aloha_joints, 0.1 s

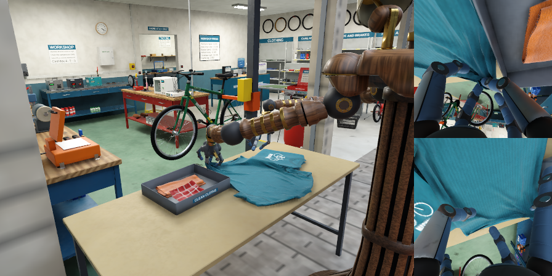R joints 40 74 -92 95 70 -73 25, 767 -116 185, 20 18 -96, 83 49 27, 50, tips 0 -35 179, 146 0 158, 0 35 179, -144 0 159. L joints 32 70 -94 65 71 -49 -28, 934 157 102, 42 -25 -87, -33 85 -41, 0, tips 0 8 179, 55 0 179, 0 -12 179, -54 0 179. Torso joints 423. Base. Camera -354 1295 789, 72 -63 -29, -66 -75 -3
[0.562, 1.229, -1.644, 1.138, 1.232, -0.849, -0.491, 0.00, 0.000, 0.008, 0.179, 0.055, 0.000, 0.179, 0.000, -0.012, 0.179, -0.054, 0.000, 0.179, 0.696, 1.296, -1.611, 1.658, 1.222, -1.282, 0.442, 0.26, 0.000, -0.035, 0.179, 0.146, 0.000, 0.158, 0.000, 0.035, 0.179, -0.144, 0.000, 0.159, 0.423, 0.000, 0.000, 0.000]

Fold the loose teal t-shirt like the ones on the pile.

[0.561, 1.229, -1.645, 1.137, 1.231, -0.847, -0.491, 0.00, 0.000, -0.021, 0.157, 0.055, 0.000, 0.180, 0.000, 0.029, 0.145, -0.055, 0.000, 0.180, 0.677, 1.298, -1.634, 1.724, 1.255, -1.305, 0.388, 0.26, 0.000, -0.035, 0.179, 0.146, 0.000, 0.158, 0.000, 0.034, 0.179, -0.147, 0.000, 0.157, 0.424, 0.000, 0.000, 0.000]
